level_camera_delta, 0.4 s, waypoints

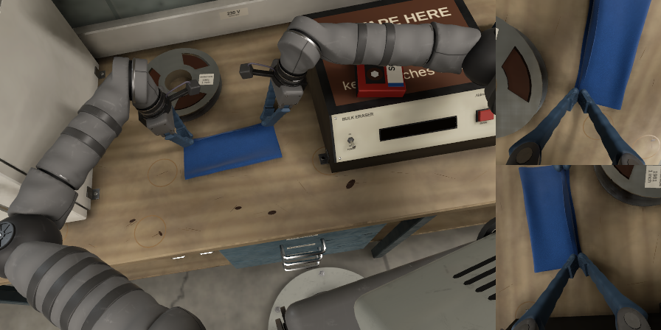R -34 755 472, -33 94 -7, -20 1 98, 0. L -242 757 428, 16 99 2, 21 -1 -98, 1. Camera 781, -10 90 42, 99 11 0

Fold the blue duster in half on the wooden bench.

R500503501501500500520 L500503502501500500519
